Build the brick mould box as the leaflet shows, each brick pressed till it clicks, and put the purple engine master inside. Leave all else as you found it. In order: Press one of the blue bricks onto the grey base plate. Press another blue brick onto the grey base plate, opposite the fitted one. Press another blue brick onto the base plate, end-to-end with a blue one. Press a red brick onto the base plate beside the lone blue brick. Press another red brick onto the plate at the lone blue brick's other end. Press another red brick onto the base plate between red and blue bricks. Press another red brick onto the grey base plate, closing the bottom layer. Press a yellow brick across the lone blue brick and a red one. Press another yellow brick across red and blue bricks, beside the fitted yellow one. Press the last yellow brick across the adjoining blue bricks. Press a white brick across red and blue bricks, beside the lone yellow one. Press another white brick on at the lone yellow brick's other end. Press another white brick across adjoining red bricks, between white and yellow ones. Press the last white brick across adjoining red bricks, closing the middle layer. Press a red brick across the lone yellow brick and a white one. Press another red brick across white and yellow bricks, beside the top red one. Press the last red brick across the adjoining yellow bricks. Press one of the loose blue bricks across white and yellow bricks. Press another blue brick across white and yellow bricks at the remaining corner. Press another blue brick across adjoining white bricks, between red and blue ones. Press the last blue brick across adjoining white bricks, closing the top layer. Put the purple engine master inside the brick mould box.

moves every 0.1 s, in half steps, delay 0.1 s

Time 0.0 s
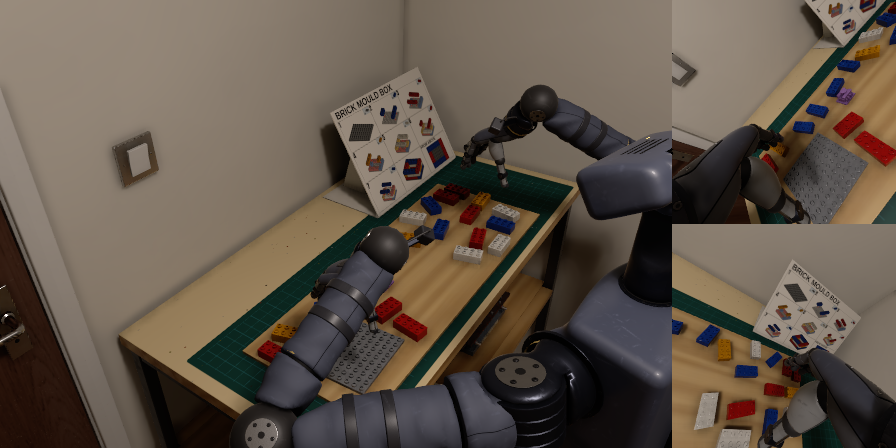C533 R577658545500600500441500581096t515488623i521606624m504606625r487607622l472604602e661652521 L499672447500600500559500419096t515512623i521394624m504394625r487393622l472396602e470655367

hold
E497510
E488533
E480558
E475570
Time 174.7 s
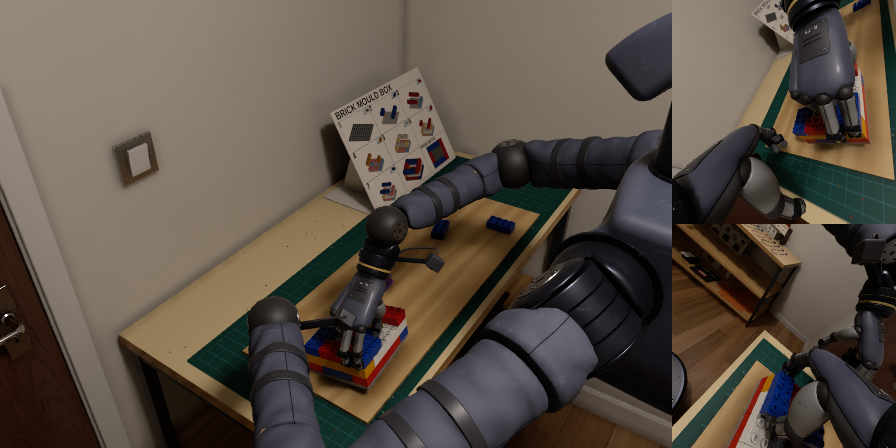C533 R504684434500600500446500416058t515509624i524581625m506582625r490543556l478541551e579630502 L473681423500600500513500401076t515499624i524408626m506408625r490460566l478461560e490626321

hold
hold
R504512496503504505500
R505522488506506511500
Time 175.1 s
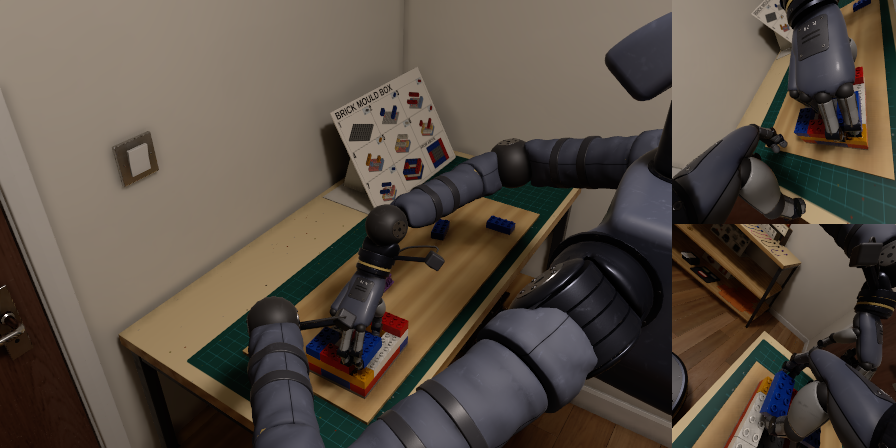C533 R504684434499600501445500417057t515509624i524581625m506582625r490543556l478541551e579630503 L473681423500600500513500401076t515499624i524408626m506408625r490460566l478461560e490626321

R504522490503504508500
R500520497
R499520501
R499516501
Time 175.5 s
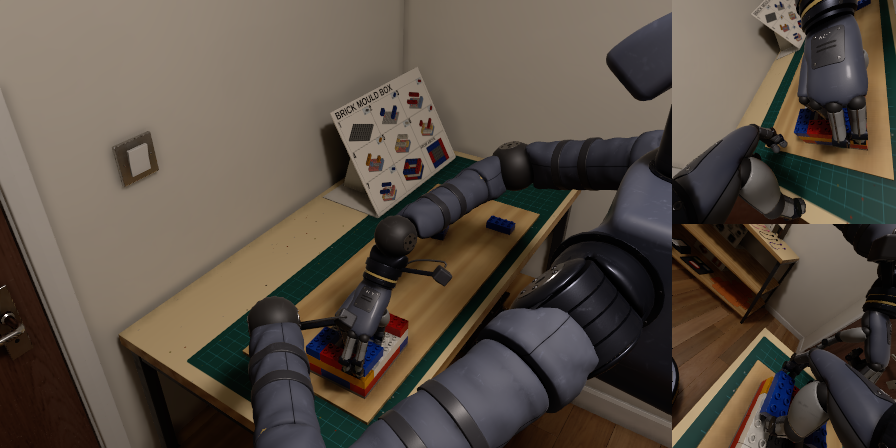C533 R504688433495600502443499418057t515509624i524581625m506582625r490543556l478541551e580633502 L473681423500600500513500401076t515499624i524408626m506408625r490460566l478461560e490626321

R500510500
hold
hold
hold
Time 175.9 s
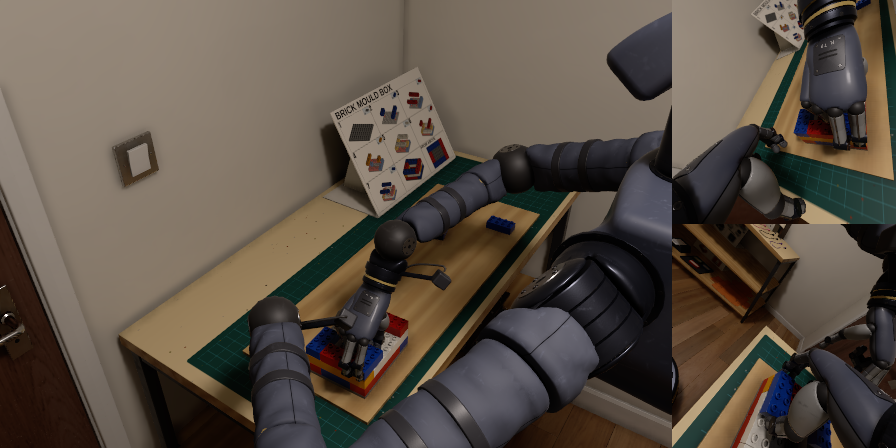C533 R504690433495600502443499418057t515509624i524581625m506582625r490543556l478541551e580633502 L473681423500600500513500401076t515499624i524408626m506408625r490460566l478461560e490626321

R497504500
R497502500500498500500
hold
hold
R499518499
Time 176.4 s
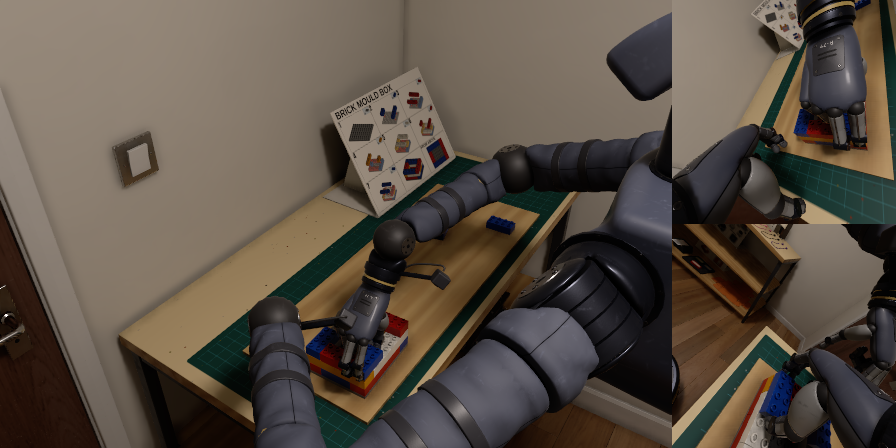C533 R504690433495600502444499417058t516509624i524581625m506581625r490543556l478541551e580633502 L473681423500600500513500401076t515499624i524408626m506408625r490460566l478461560e490626321

R499532499
R500538500
R499546501
R497550503e504518496
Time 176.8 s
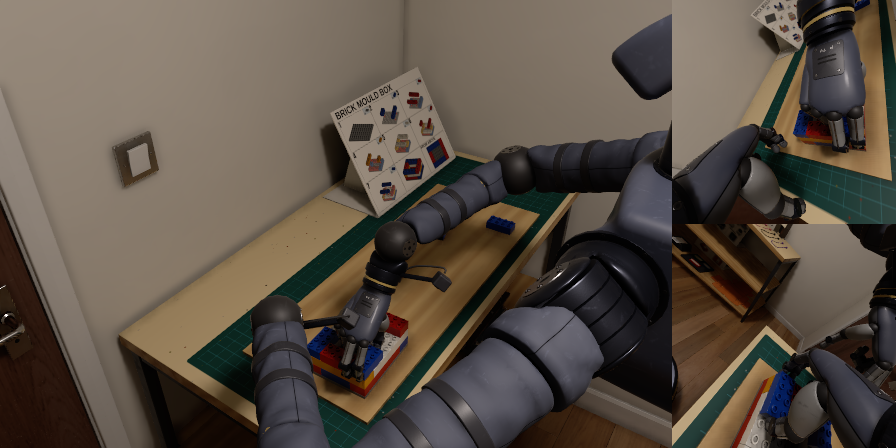C533 R504690433494600504444500417058t515507624i523579625m506579624r490543556l478541551e580633501 L474680423500600500512500401076t515499624i524408626m506408625r490460566l478461560e490626321

R499552504i499486498m500488498
hold
hold
R499534504494498498500
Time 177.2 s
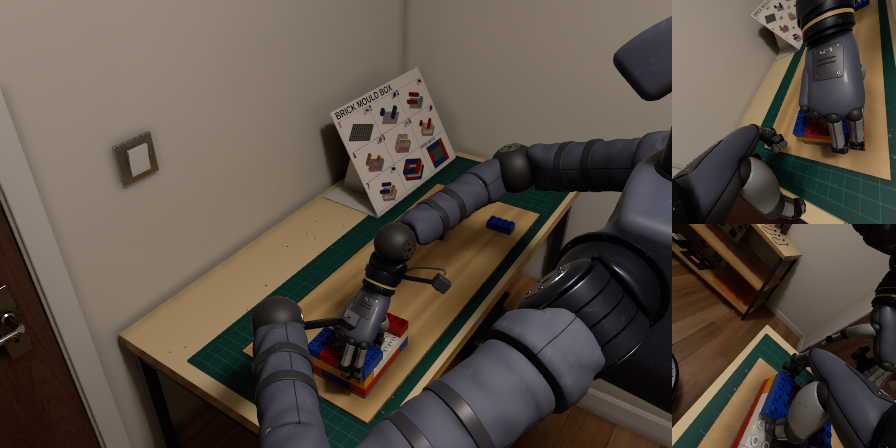C533 R504690433495600505443501418057t515507624i523579625m506580624r490543556l478541551e579632501 L474680423500600500513500401076t515499624i524408626m506408625r490460566l478461560e490626321

R499518504493498496500
R499502504491498495500
R499486504493500496500
R499470501494500498500
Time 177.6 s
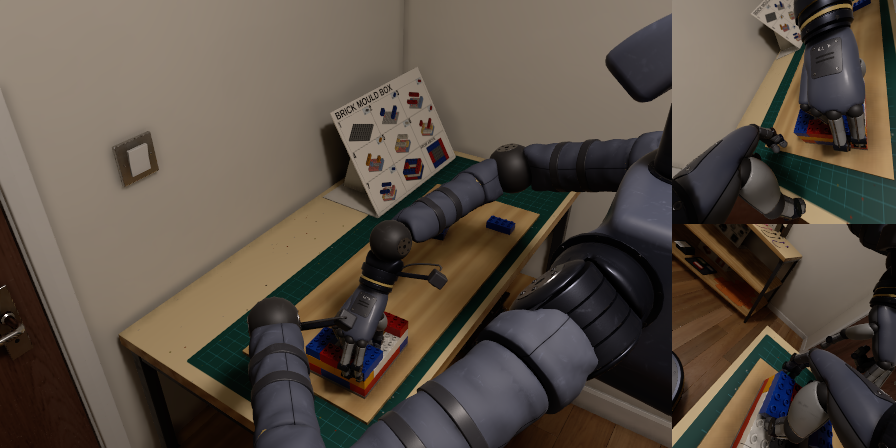C533 R504689433499600502444501417058t516509624i524581625m506581625r490543556l478541551e579632501 L472681423500600500513500401076t515499624i524408626m506408625r490460566l478461560e490626321

R500462500496500496500
R501474499
Rt502534494m500485496
R500496500
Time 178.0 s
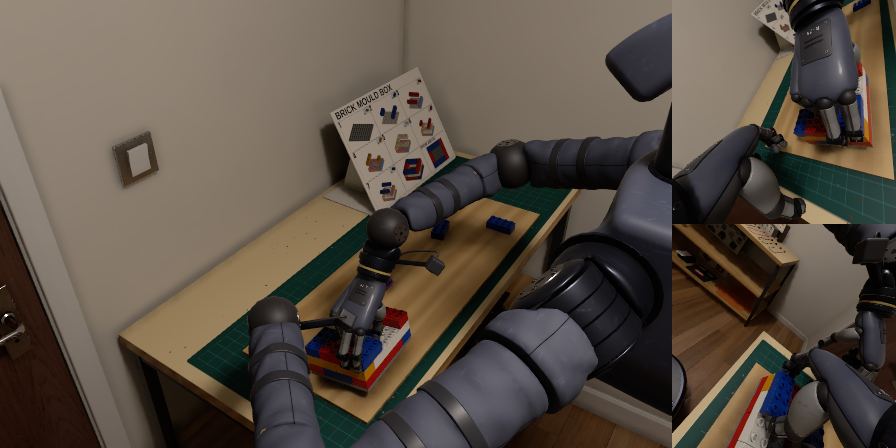C533 R504684433500600500444500417058t515509624i524582625m506582625r490543556l478541551e578630502 L473681423500600500513500401076t515499624i524408626m506408625r490460566l478461560e490626321

hold
hold
R505504497503500505500
R508510494508500509500
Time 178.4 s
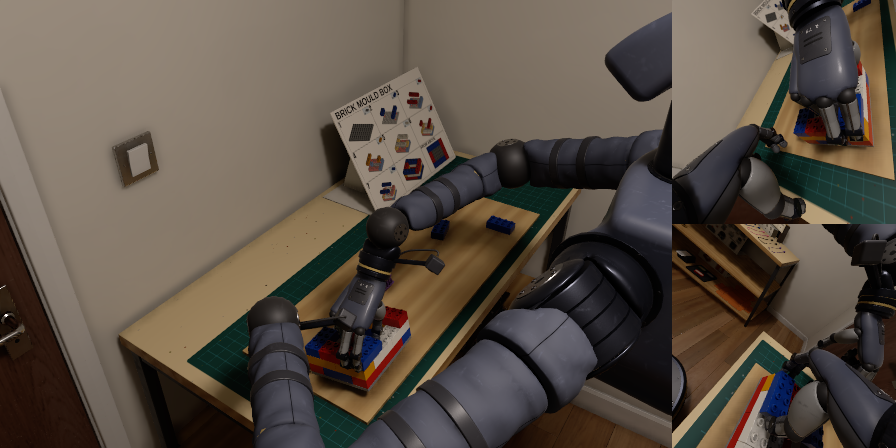C533 R504684433499600501444500417058t515509624i524581625m506582625r490543556l478541551e579630502 L473681423500600500513500401076t515499624i524408626m506408625r490460566l478461560e490626321

R511514494509500511500
R511514494508500512500
R511514494508500512500
R508514494506498511500e503500503
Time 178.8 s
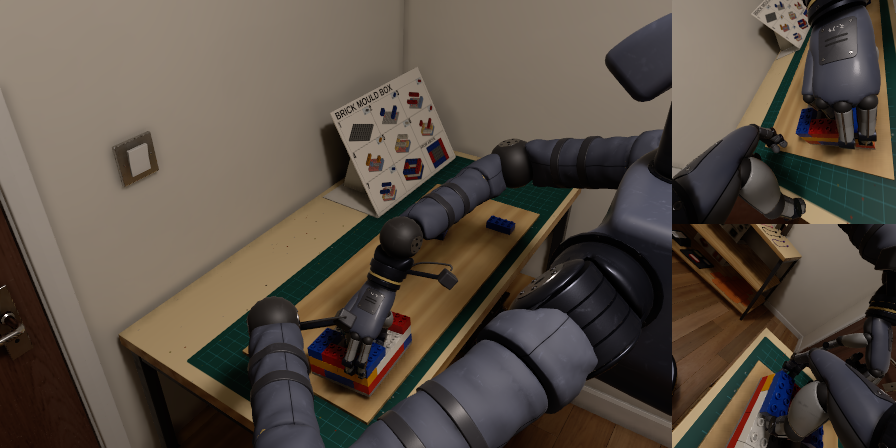C533 R506687432490599507444501417058t515509624i524582625m507582625r490543556l478541551e580631503 L473681423500600500513500401076t515499624i524408626m506408625r490460566l478461560e490626321

R507510495506498508500
R505508497505500507500
R503504497503500505500
R501504499
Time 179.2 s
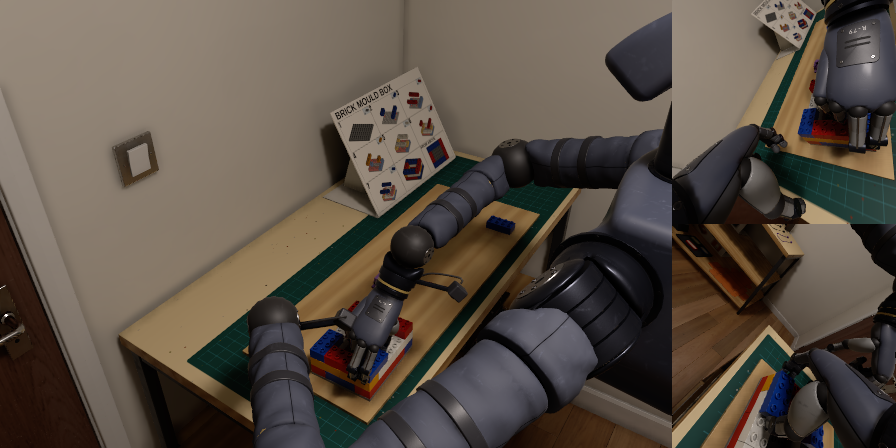C533 R507689431485598511444501417058t515509624i524582625m506582625r490543556l478541551e581631503 L473681423500600500513500401076t515499624i524408626m506408625r490460566l478461560e490626321

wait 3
Rt501518498i499492499m500492498
Rt500501500i500500501m500499500
Rt500498500i500501500m500501500
Rt500497500i500502500m500503500
Rt500497500i500503500m500504500
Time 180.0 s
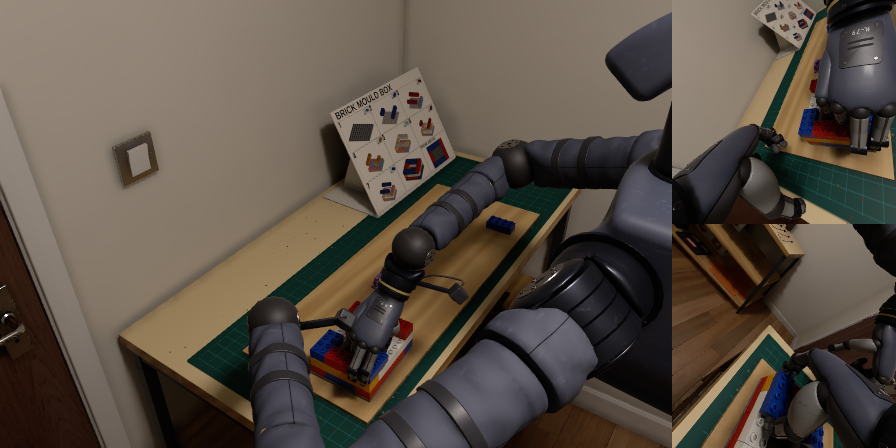C533 R507689431484598511444501417062t516506624i524583626m507583625r490543556l478541551e581631503 L473681423500600500513500401076t515499624i524408626m506408625r490460566l478461560e490626321

Rt500493500i500508500m500508500r500499502l500499501
R503500500t500496500i500506500m500505500r500496503l500498505
Rt499498500m500503500r500499505l500499504
Rt499501500r500499504l501499503
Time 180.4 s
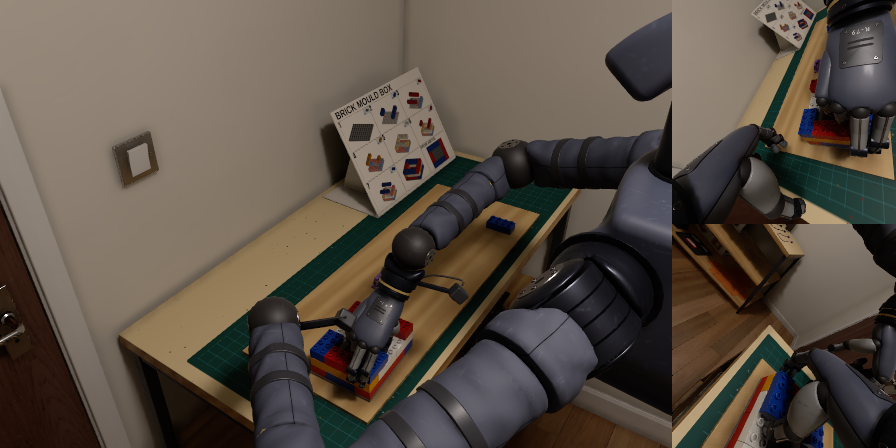C533 R507689431484598511444501417074t516501624i524590626m507590625r490541558l478540553e581631503 L473681423500600500513500401076t515499624i524408626m506408625r490460566l478461560e490626321

R500498500r500500506l501499505
R500488500t500501500r500499505
R500472500501500501500t500501500r500500504
R500470500r500500502
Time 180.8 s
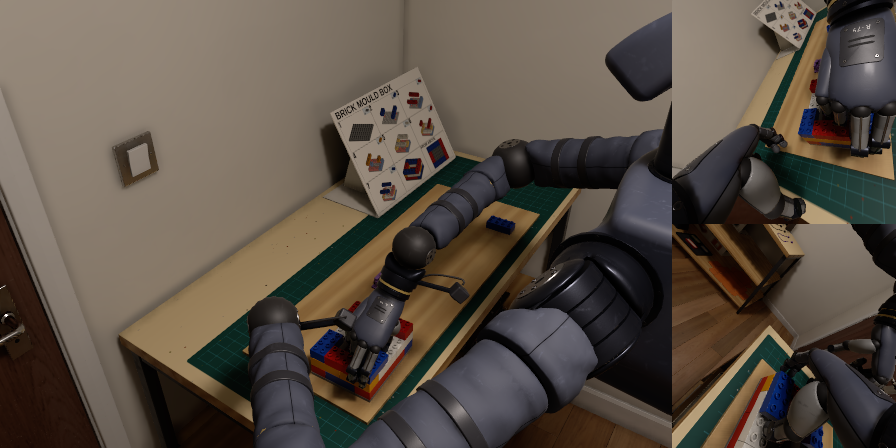C533 R507688431485598511444501417073t515502624i524590626m507590625r490540565l479539559e581630504 L473681423500600500513500401076t515499624i524408626m506408625r490460566l478461560e490626321

R500484500
hold
hold
R505482512503502484500t500505500i500497500m500496500
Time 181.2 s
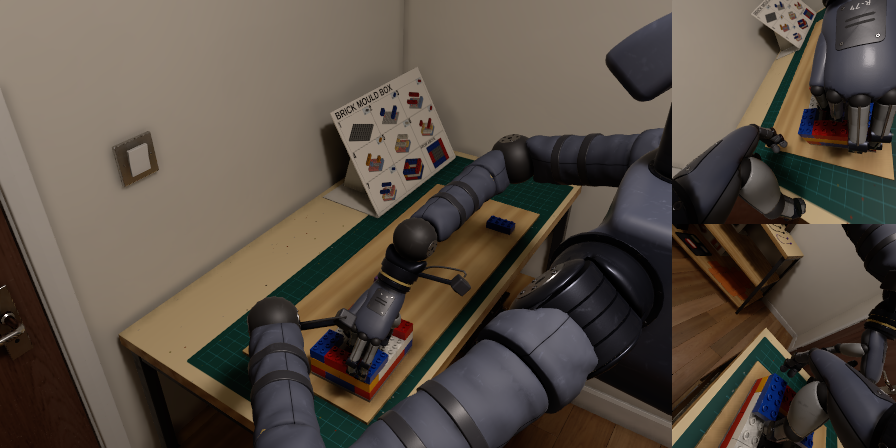C533 R507685431484598512444501417073t515503624i524590626m507590625r490540566l479539559e580629504 L473681423500600500513500401076t515499624i524408626m506408625r490460566l478461560e490626321

R510470525507504468500t500513500i500489500m500488500
R511480526509504463500i500489500m500488500
R511500523508502464500t500510500i500490500m500495500
R506504514504502477500t500503500m500496500
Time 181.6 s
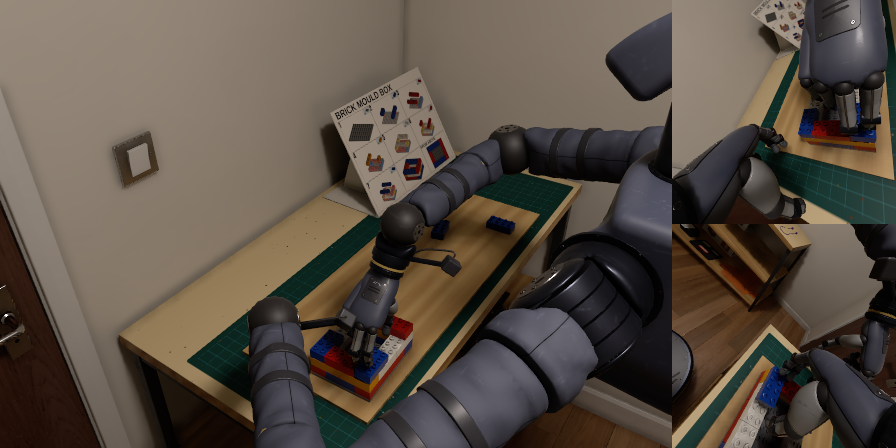C533 R510681436506598517444517419051t515514624i524580626m507579625r490540566l479539559e576622502 L473681423500600500513500401076t515499624i524408626m506408625r490460566l478461560e490626321

R502504504t500502500
R501510501t500505499i500497499m500495499r500500499
R501518501t500501500i500499500m500499500r500500501
R500524500
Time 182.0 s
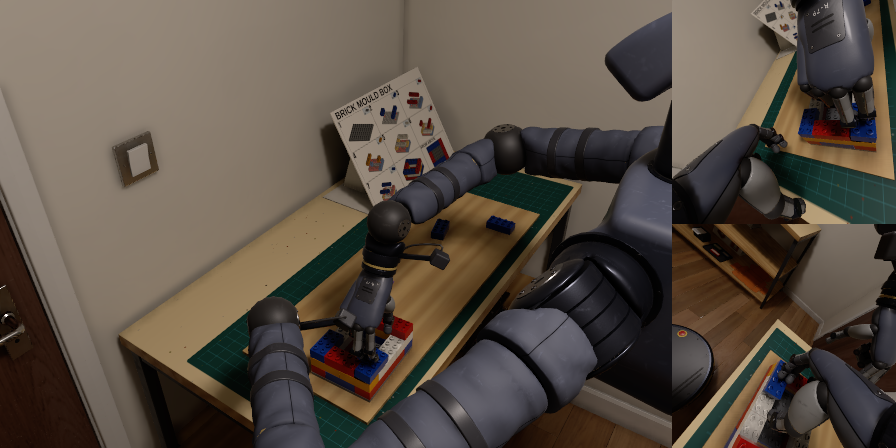C533 R510683437512598518445522419042t515519624i524575625m506576625r490540566l479539559e575623501 L473681423500600500513500401076t515499624i524408626m506408625r490460566l478461560e490626321

R501528501r500500501
R503534503i500503500
R504538504i500505500m500504502
R506536505i500507501m500505503
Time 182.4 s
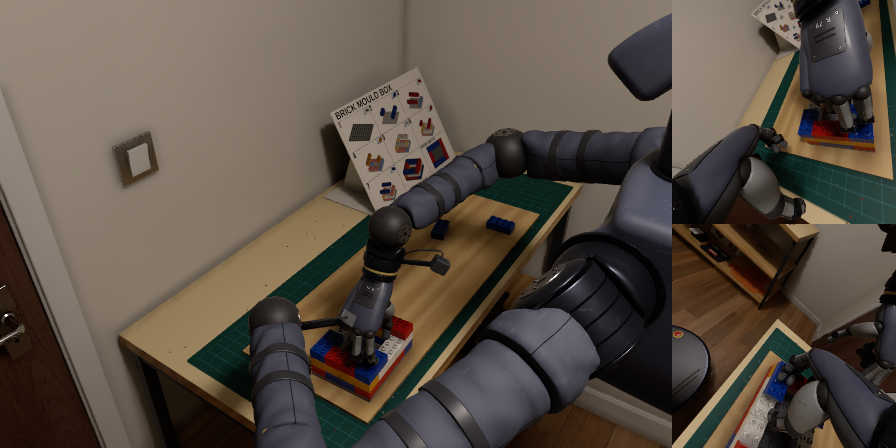C533 R510685436511598516444519419039t515517624i523571624m506572623r490540567l479539559e575625501 L473681423500600500513500401076t515499624i524408626m506408625r490460566l478461560e490626321

Ri501509501m500507504
R506520508i501511502m501509505
R506502508i501512502m501510505e494484500
R503490505i501512502m501510505
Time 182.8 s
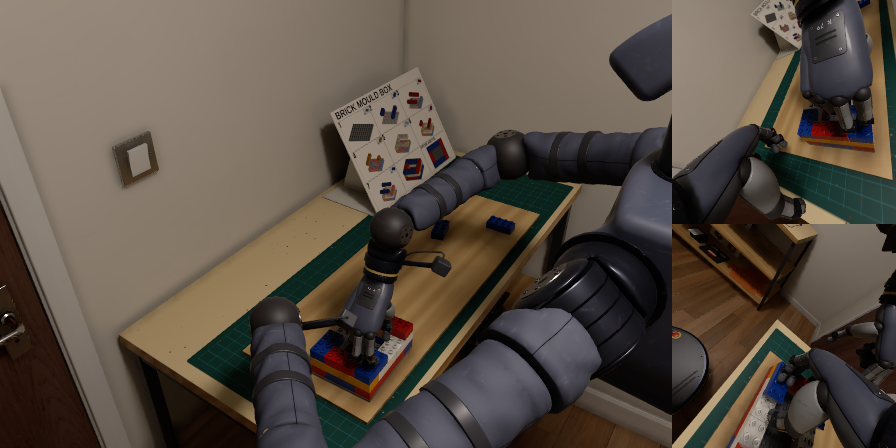C533 R510684437510598516445519419041t515517624i523573625m506574624r490540567l479539559e576624502 L473681423500600500513500401076t515499624i524408626m506408625r490460566l478461560e490626321

R501482501
R501484499
Ri500499500m500499499
Ri500495499m500495498
